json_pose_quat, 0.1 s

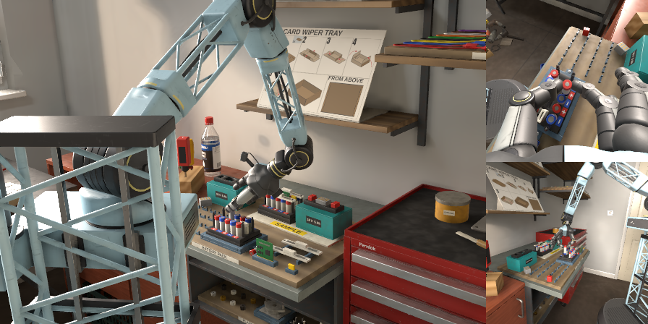R 644 -106 983, 15 73 -66, 98 -19 2, 12, tips 0 -19 175, 30 95 176, 0 16 177, -30 95 176. Base. Camera -934 -416 1633, 94 16 -31, 16 -99 -4
{"arm": {"position": [0.644, -0.106, 0.983], "rotation": [0.254, -0.699, -0.584, -0.323], "gripper": 0.012, "thumb": [0.000, -0.019, 0.175], "index": [0.030, 0.095, 0.176], "middle": [0.000, 0.016, 0.177], "ring": [-0.030, 0.095, 0.176]}, "base": [0.000, 0.000, 0.000]}

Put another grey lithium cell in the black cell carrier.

{"arm": {"position": [0.644, -0.107, 0.980], "rotation": [0.250, -0.700, -0.585, -0.323], "gripper": 0.000, "thumb": [0.000, -0.004, 0.169], "index": [0.030, 0.095, 0.177], "middle": [0.000, -0.007, 0.167], "ring": [-0.030, 0.095, 0.177]}}
